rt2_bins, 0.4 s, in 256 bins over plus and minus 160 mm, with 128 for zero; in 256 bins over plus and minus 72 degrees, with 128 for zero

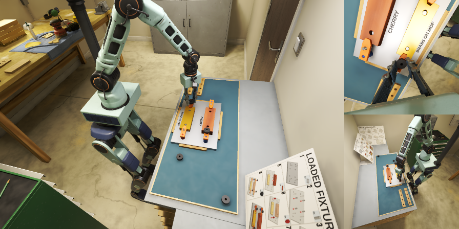R 401 169 79, 0 0 -100, -77 -64 0, 30. Base. Camera 549 -608 786, -23 66 -72, 96 25 -8

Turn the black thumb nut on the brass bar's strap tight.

0 128 128 128 127 127 38 208 128 128 128
